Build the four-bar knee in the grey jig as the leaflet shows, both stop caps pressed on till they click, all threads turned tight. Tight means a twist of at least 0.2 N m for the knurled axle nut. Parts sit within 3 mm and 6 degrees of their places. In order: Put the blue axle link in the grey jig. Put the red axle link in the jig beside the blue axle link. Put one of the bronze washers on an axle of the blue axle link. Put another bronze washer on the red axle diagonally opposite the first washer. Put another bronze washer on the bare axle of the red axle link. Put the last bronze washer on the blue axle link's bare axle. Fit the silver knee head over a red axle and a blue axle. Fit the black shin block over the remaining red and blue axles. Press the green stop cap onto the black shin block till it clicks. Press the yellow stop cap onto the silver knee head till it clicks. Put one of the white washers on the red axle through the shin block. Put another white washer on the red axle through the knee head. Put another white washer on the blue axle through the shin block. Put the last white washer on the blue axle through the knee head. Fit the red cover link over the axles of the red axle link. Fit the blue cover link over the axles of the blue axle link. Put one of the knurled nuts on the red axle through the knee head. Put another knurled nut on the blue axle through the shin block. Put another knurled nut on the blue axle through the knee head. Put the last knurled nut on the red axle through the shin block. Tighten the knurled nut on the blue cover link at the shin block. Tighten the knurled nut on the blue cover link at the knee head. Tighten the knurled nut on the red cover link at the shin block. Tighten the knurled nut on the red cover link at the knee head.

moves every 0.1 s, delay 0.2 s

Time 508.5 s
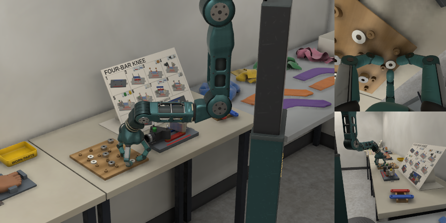C525 R467760693500600500574500432032t500475636i521512637m479512636e545697687

Rt500504500i496497500m504498500
Rt500503500i496497500m504498500
Rt500503500i496497500m504498500
Rt500503500i496497500m504498500
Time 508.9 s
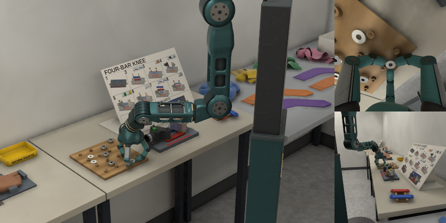C525 R467760693500600500574500432023t500480636i517510637m482510636e545697687

Rt500504500i500500499m501500500
Rt500500499i498499499m502499499
Rt500501498i496497497m504498497
Ri495497497
hold
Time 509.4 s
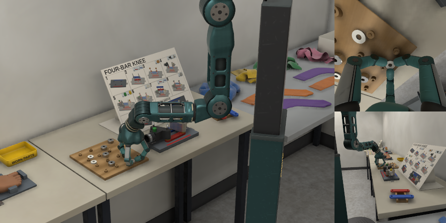C525 R467760693500600500574500432018t500483636i515509637m485509636e545697687

Ri496498498
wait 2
R500497500
R500493500
R500489500
R501486501500501500500
